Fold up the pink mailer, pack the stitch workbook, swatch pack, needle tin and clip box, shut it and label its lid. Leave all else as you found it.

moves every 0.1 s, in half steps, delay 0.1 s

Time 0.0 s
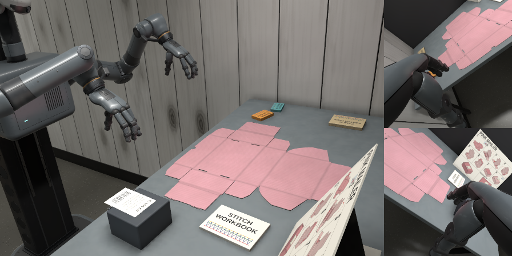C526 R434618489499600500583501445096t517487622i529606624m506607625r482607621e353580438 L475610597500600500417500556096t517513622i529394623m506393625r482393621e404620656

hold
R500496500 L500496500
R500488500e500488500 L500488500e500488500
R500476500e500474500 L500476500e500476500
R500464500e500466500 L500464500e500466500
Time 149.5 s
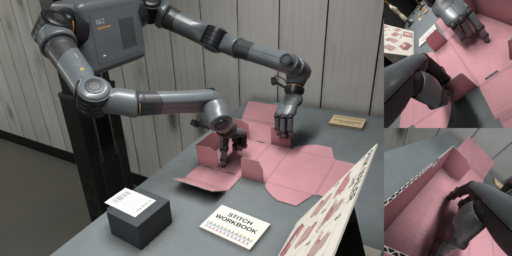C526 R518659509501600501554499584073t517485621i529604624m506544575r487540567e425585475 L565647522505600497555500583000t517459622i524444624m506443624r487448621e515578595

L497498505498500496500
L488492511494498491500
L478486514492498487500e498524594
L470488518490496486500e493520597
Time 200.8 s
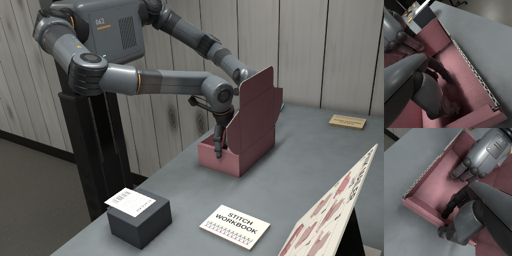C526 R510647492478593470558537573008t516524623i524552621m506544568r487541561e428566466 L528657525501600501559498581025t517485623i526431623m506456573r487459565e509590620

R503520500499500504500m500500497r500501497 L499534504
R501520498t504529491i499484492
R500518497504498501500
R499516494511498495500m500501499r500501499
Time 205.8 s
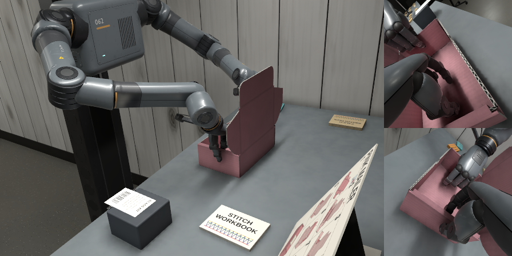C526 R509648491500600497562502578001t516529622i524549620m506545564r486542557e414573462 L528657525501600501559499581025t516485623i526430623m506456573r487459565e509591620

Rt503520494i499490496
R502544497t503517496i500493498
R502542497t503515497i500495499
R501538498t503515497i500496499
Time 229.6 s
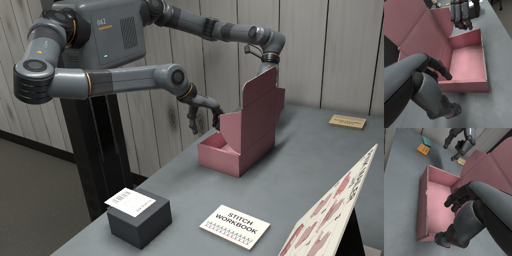C526 R501630506498600501590501544056t516510623i527583624m506584625r484584621e402566455 L549626549482598503514500599033t517488624i527420625m506456575r487460567e511576643

R556542535500482497500e568522526
R540554523500486497500 L500502500
R520562509
R506566502
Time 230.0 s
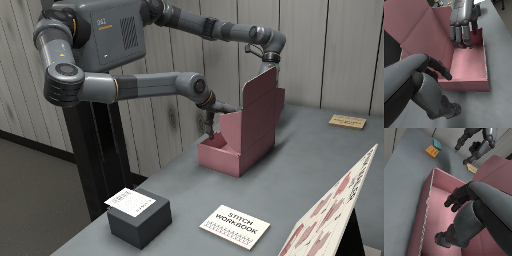C526 R511641512499600500584501553056t516510623i527583624m506584625r484584621e413571460 L549626549482598503513499599033t517488624i527420625m506456575r487460567e511576643

R500568500
R500558500
R501540498
R498524499500500500500
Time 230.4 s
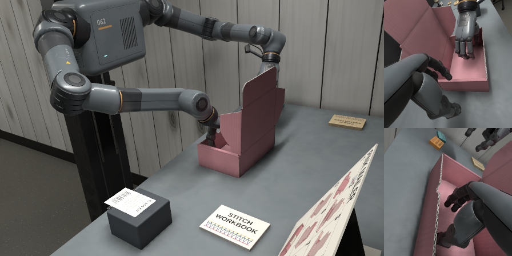C526 R511653512500600500585501553056t516510623i527583624m506584625r484584621e414577464 L549626549482598503514499599033t517488624i527420625m506456575r487460567e511576643

hold
R500502500
hold
hold
hold
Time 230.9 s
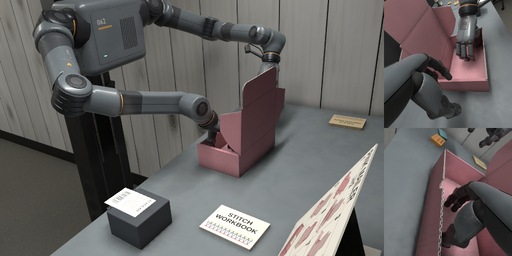C526 R511655512499600500585501553056t516510623i527583624m506584625r484584621e414578464 L549626549482598503514499599033t517488624i527420625m506456575r487460567e511576643

hold
R497498500
R494496501
hold
hold
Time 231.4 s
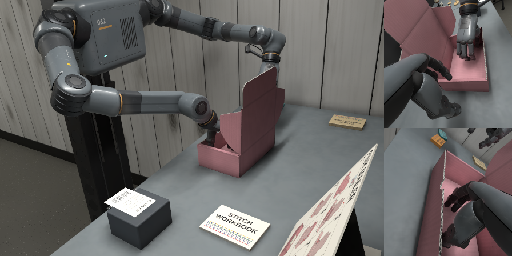C526 R510654512499600500585501553056t516510623i527583624m506584625r484584621e413578464 L549626549482598503514499599033t517488624i527420625m506456575r487460567e511576643

hold
R500502500
R500506500
R499512502
R500514500
R500514500
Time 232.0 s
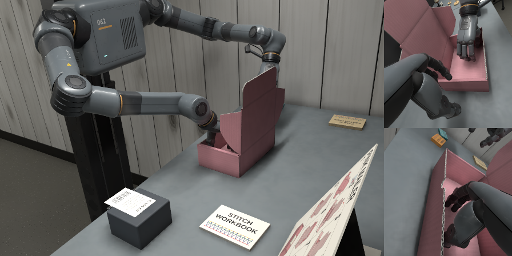C526 R510656512499600500585501553056t516510623i527583624m506584625r484584621e413579464 L549626549482598503514499599033t517488624i527420625m506456575r487460567e511576643

R500512500
R500514500
R500514500
R498516499
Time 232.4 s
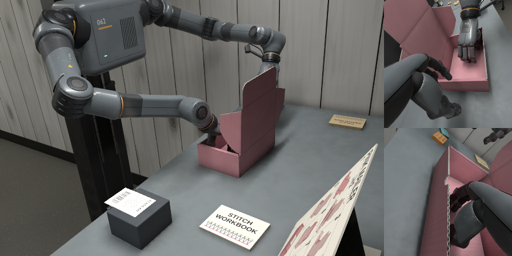C526 R510658512500600500585500553057t516509623i527583624m506583625r484584621e414580465 L549626549482598503514499599033t517488624i527420625m506456575r487460567e511576643

hold
R497518498
Rm500502500
Rt501502500
Rt501502501 Li500499500
Rm500502501 Lt500504501i501494501m500500508r500501503
Ri500501501m500502501 Lt500513501i501485502m500491529r501503519
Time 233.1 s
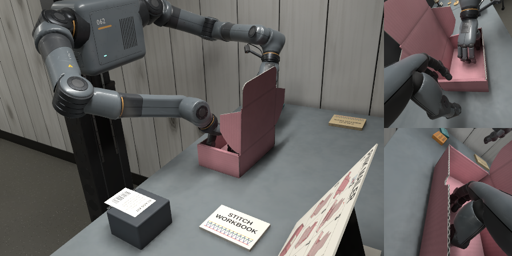C526 R510658512499600499585501553057t516509623i527583624m506583624r484584621e414580465 L549626549482598503514499599034t517488624i527419625m506456575r487460567e511576643

Lt500520499i502479499m500463545r499481545
R497518498 Lt500520497i502481497m500440539r496448551
Rt501502500i500501500 Li501489497m500446521r495433534
Lm500472504
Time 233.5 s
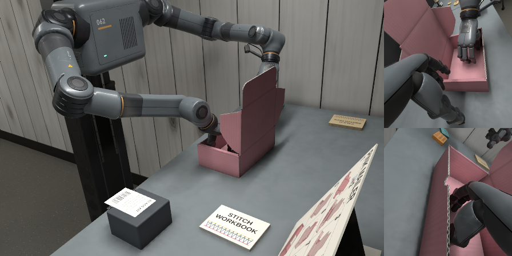C526 R510658512500600500584501553057t517509624i527583625m506584625r484584621e414580465 L548626549482598503514499599087t517508623i529396624m506413624r485431619e511576643

Lm500489500r498480499
Lr499492498
R497520498 Lm500497500
R497524498t501503500
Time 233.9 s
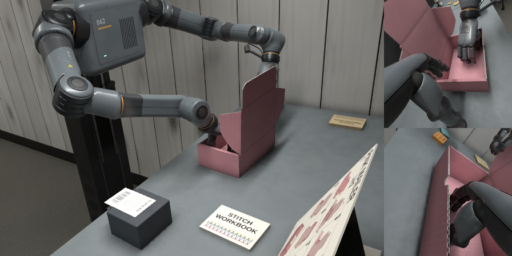C526 R510658512500600500584501554057t517509624i527583625m506584625r484584621e414580465 L548626549482598503514499599096t517512622i529394623m506394625r482395621e511576643

R497528498
Ri500502499
R497530498t502504500
hold
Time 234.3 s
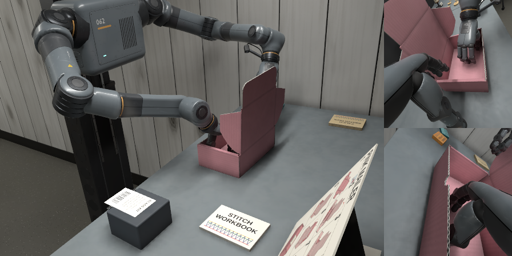C526 R511658512500600499584500554058t517509623i527583625m506584625r484584621e414580465 L548625549483598503514499599096t517512622i529394623m506393625r482393621e511576643

R495532497
Ri500499501m500503501
Rt502506501
hold
Rt502506501m500503501
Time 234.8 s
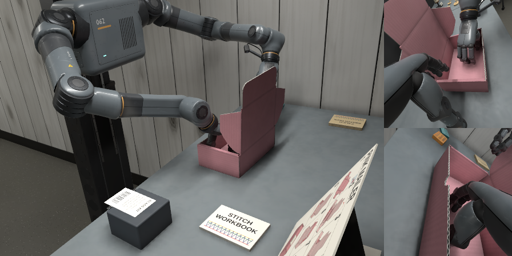C526 R511658512500600499584501554059t517508624i527584625m506583624r484584621e415580465 L548625549483598503514500599096t517512622i529394623m506393625r482393621e511576643

Rt502507501
R495532497m500503501
Rt502507500i500499500
Rt501506500i500497500m500499500
Rt501512499i500494500m500497500
Rt501518498i499490499m500495499
Rt501517499
Rt501516499i499492500m500498500
Rt501512499i500496500m500501500
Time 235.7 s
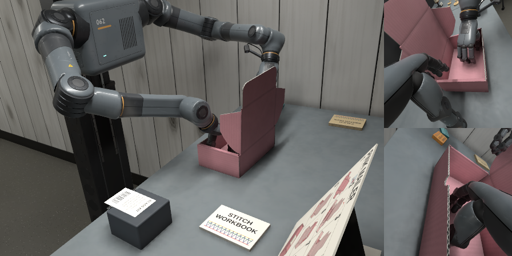C526 R510658512499600499585501553053t516509623i527580624m506579624r484584621e415580465 L548625549483598503514500599096t517512622i529394623m506393625r482393621e511576643

Rt501508500i500499501m500502501
Rt501506500i500501500m500502500
Rt501504500i500502500m500502500 Lt500496502i500501501m500501500r500501500
Rm500502500 L510502497500496503500t500486502i499506501m500506500r501507500
Rt501503500i500503500 L515500493498492506500t500482502i499511501m500512500r501512500
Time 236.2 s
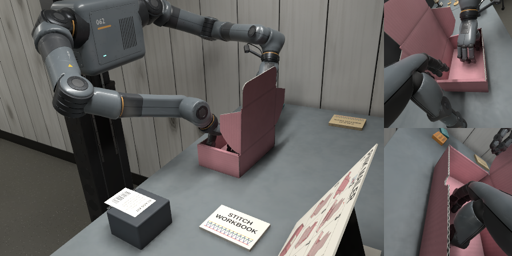C526 R511658512500600500585501553054t516510623i527579624m506581624r484584621e415580465 L548625549483598503514500599096t517512622i529394624m506393625r482393621e511576643

L524496490494488513500i499514501m500511500r501512500
Rt500502501m500502501 L534492487492480519500t500491500i499512500m500511500r501512500
L541492487491474523500i499510500m500512500r501511500
L544492487490474525500t500495500i500501500m500502500r501506500
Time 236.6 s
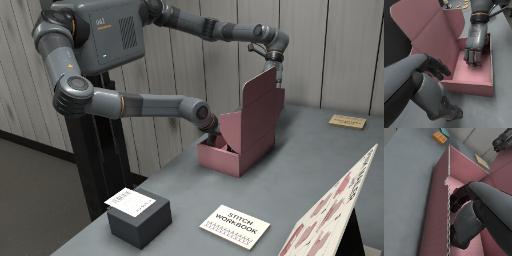C526 R511658512499600499584501554054t516509623i527579624m506581624r484584621e415580465 L553623547472596496501505600068t517493624i527411625m506408625r483409621e512577640

Ri500503501 L546492486490474525500t500489499i500504500m500502499r500504500
L546492486490472525500t501483498i500507500m500502499
L544494487490472525500t501482498i499510500m500505500
L542496488490472525500t500508501i500499500
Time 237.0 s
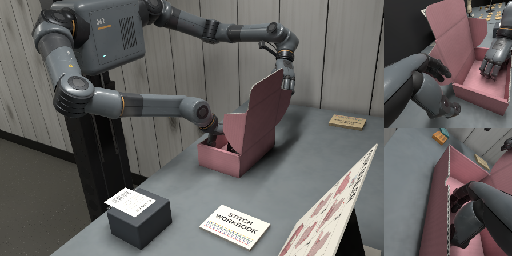C526 R511658512499600499585501553055t516509623i526579624m506581624r484584621e415580465 L560621545458589483482510598053t517483623i527416625m506412624r484415621e513578636

L544496489490472525500t499514501i500496500
L544496489490472525500
L542498488490472525500
L540498489491472523500
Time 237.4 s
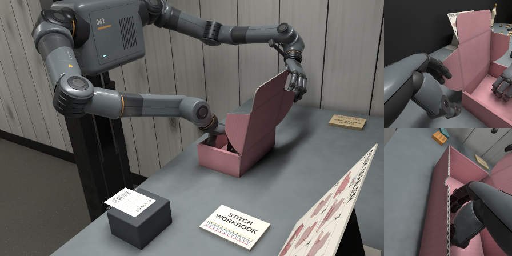C526 R511658512500600499585501553055t516509624i526579625m506581624r484584621e415580465 L569618542447577465457512590057t516490624i527416625m506416625r484415621e514580631

L541498490491472523500
L541498490490472525500
L539500490490472525500
L537502492490474525500
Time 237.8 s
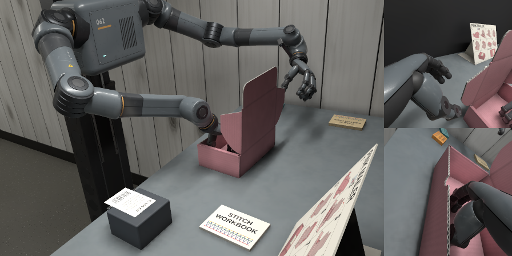C526 R511658512500600499585501553055t516509624i527579625m506581624r484584621e415580465 L576617540443565450440509580059t516491623i527416625m506416625r484415621e514580628

L536504491491474523500
L535508485491474520500
L523516474493480517500
L509526460495488511500
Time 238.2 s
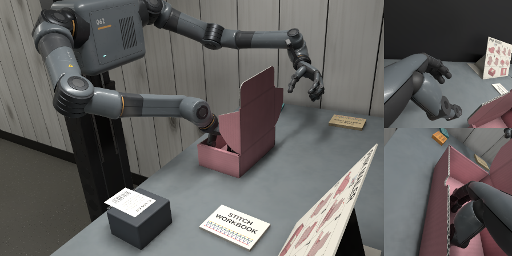C526 R511658512500600499585501553055t516509624i527579625m506582624r484584621e415580465 L584616537445550433423502564059t516491623i527415625m506416625r484415621e514582624

L491526454498494506500e496510488
L473520459
L462512478
L456508496
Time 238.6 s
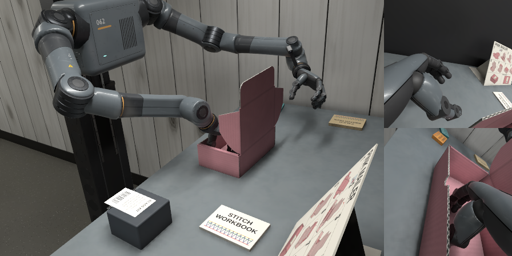C526 R511658512500600500585501553055t516509624i527579625m506582624r484584621e415580465 L581620529446547430421500561059t516491623i527415625m506416625r484415621e513584623

L454506514
L451506522500500500500
L449506518
L444508507t501501500
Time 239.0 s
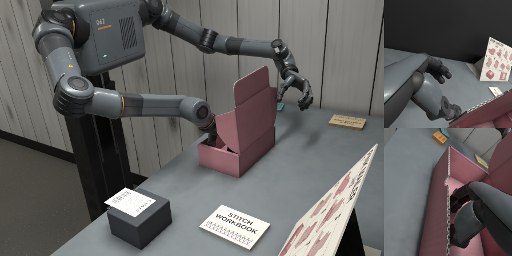C526 R511658512500600499585501553055t516509624i526579625m506581624r484584621e415580465 L569621532446547430421500561058t516490623i527415625m506416625r484415621e506588638

L444508493t502504500i500499500m500499500r500499500e482498539
L449506479t502503500i500501500m500501500r500501500
L461504472
L474502472t502501501i500501500
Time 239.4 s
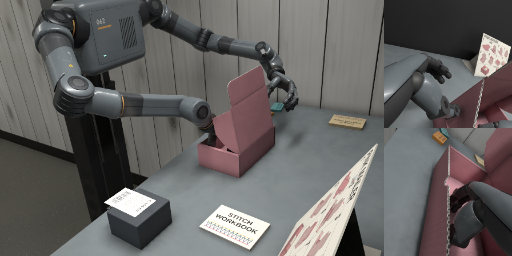C526 R511658512500600499585501553055t516509624i526579625m506581624r484584621e415580465 L558621532446547430421500561057t516488623i527415625m506415625r484415621e504587644

L484500474t501500500r500503500
L490502476t500493500i500503500m500501500r500503500
L497502483t501487499i500506500m500503500
L501504491t501481497i499510499m500506499
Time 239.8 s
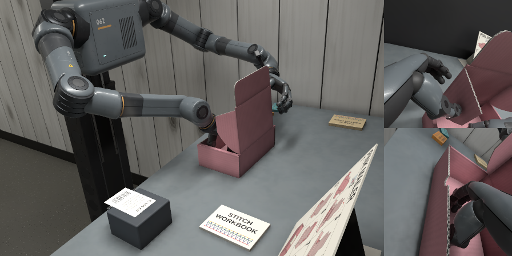C526 R511658512500600499585501553055t516509624i526579625m506582624r484584621e415580465 L553620527446547430421500561055t517488623i527416625m506416625r484418621e504588644

Lt500503500i500501500m500502500
Lt499510501
Lt500514501i500496500
Lt500510500
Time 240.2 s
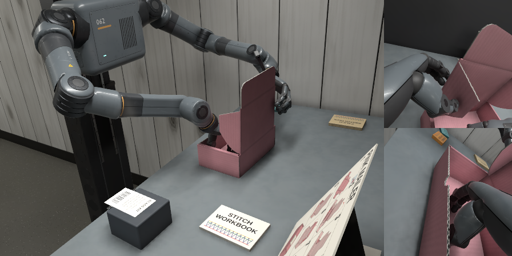C526 R511658512500600499585501553055t516509624i526579625m506582624r484584621e415580465 L552620526446547430421500561049t516485623i527420625m506420625r484419621e504588644

L505504496t501506500
L506506495t501503500
L507508493
L506506495t501499500
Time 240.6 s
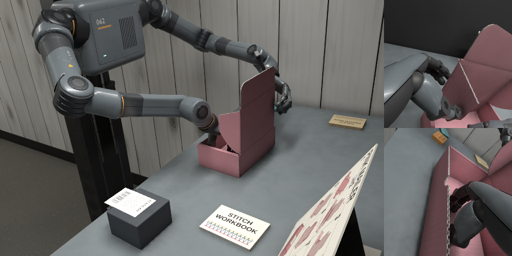C526 R511658512500600499585501553055t516509624i526579625m506582624r484584621e415580465 L553621526446547430421500561057t517493623i527419624m506419625r484419621e504588643

Lt500497500
Lt500495500
Lt500498500m500501500
L500504493t500493500i500503500m500502500r500503500
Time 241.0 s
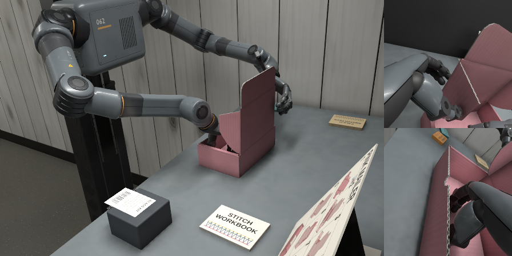C526 R511658512500600499585501553055t516509624i526579625m506582624r484584621e415580465 L553621526446547430421500561056t517492623i527419624m506419625r484419621e504588643

L498502486m500503500r500504500
L497502480t500494500i500505500m500504500r500505500
L499502480t500494500i500504500m500504500r500504500
L500502483i500505500m500505500r500505500
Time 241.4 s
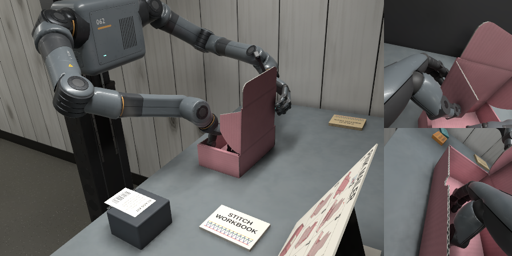C526 R511658512500600499585501553055t516509624i526579625m506582624r484584621e415580465 L552621523446547430421500561048t516487623i526423624m506423625r485423621e504588642

L502504484t501495500i500504500m500504500
L502504484t501500500i500504500m500505500r500505500
L504504483t501498500i500501500m500500499r500505500
L503504485t501494500i500501500m500500499
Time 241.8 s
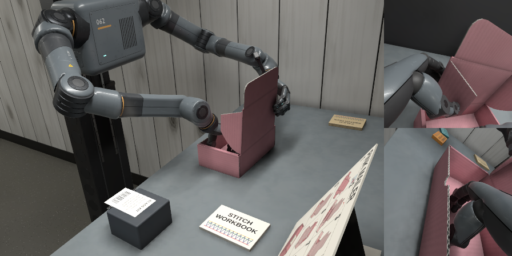C526 R511658512500600499585501553055t516509624i526579625m506582624r484584621e415580465 L551620521446547430421500561040t516485623i526428624m506428625r485427621e505588641

L503504485m500499500
L502504487t501492499i500502499m500502500r500502500
L504504488t501494499i500503499m500503500r500503500
L505506489t501494499i500503500m500503500r500503500
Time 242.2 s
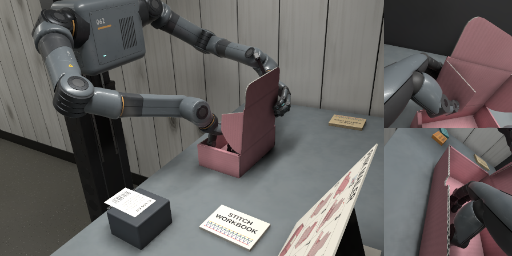C526 R511658512500600499585501553055t516509624i526579625m506582624r484584621e415580465 L551620518446547430421500561034t516480623i526430624m506429624r486432621e506588639

L507506490i500502500m500502500
L506506492i500502500m500502500r500502500
L506504492t501496500i500502500m500502500r500502500
Li500502500
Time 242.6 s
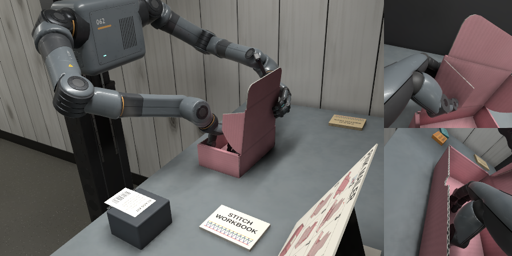C526 R511658512500600499585501553055t516509624i527579625m506582624r484584621e415580465 L551621517446547430421500561029t517477623i525432624m506432624r486435621e506589637

L506504495t501496500i500502500m500502500r500502500
Lt500496500i500503500m500502500r500502500
Lt500495500r500502500
Lt500495499i500503500m500502500r500502500
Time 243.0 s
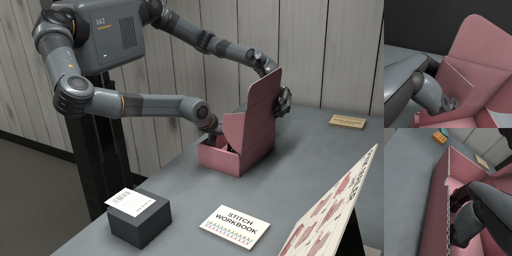C526 R511658512500600499585501553055t516509624i527579625m506582624r484584621e415580465 L551621517446547430421500561025t517475623i525434624m506434624r486437621e506589637

Lt501493499i500504500m500503500r500502500
L506504499t501492498i500505499r500503500
L508504503t501492499i500505499m500503500
L508504506t501492499i500505499m500503500r500503500
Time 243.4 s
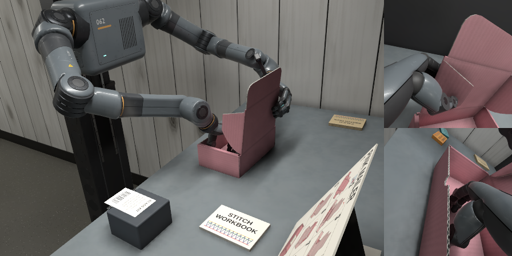C526 R511658512500600499585501553055t516509624i527579625m506582624r484584621e415580465 L551621517446547430421500561019t517472623i525436624m506437624r486439621e506589637

L509504509t500493499i500506499
L509504509t500498499i500502499m500500499r500501500
L510504510t500501500i500501500m500501500r500501500
L512504514t500502500i500498500m500499500r500499500
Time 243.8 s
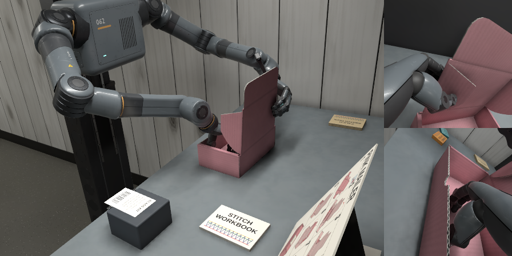C526 R511658512500600499585501553055t516509624i527580625m506582624r484584621e415580465 L552620518446547430421500561014t517469623i525439624m506439624r486440622e506589638

L516502516i500499500r500500499
L523502523i500499500m500499500r500499499
L531504532r500501500
L540504538t500504500i501495500m500494500r500494500
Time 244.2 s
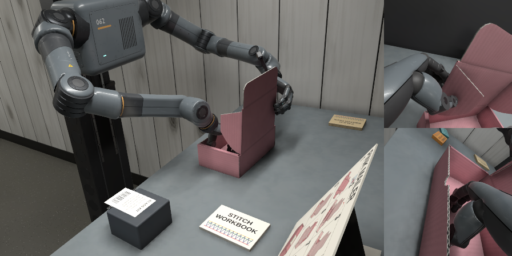C526 R511658512500600499585501553055t516509624i527580625m506582624r484584621e415580465 L555620524446547430421500561019t517472623i525437624m506437624r486439621e505588640

L544504538t500508500i501492500m500491500r499490500e505492503
L537504531t500507500i501492500
L529504521m500495500r499492500
L518504510
